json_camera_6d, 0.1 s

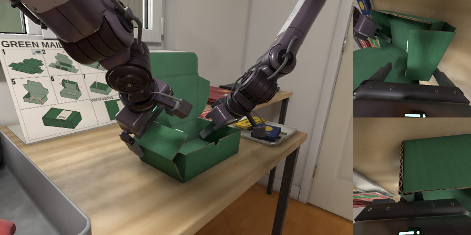R 86 46 704, -50 57 65, -69 19 -70, 9. L -49 29 547, 11 52 85, -55 74 -38, 110. Base. Camera 276, 4 -95 -30
{"right": {"position": [0.086, 0.046, 0.704], "rotation": [0.521, 0.801, -0.295, -0.691, 0.193, -0.696], "gripper": 0.009}, "left": {"position": [-0.049, 0.029, 0.547], "rotation": [0.826, 0.426, -0.369, -0.552, 0.743, -0.379], "gripper": 0.110}, "base": [0.000, 0.000, 0.000]}

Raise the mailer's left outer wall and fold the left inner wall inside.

{"right": {"position": [0.084, 0.048, 0.704], "rotation": [0.510, 0.812, -0.284, -0.691, 0.190, -0.698], "gripper": 0.000}, "left": {"position": [-0.049, 0.029, 0.547], "rotation": [0.832, 0.416, -0.367, -0.539, 0.762, -0.359], "gripper": 0.110}, "base": [0.000, 0.000, 0.000]}
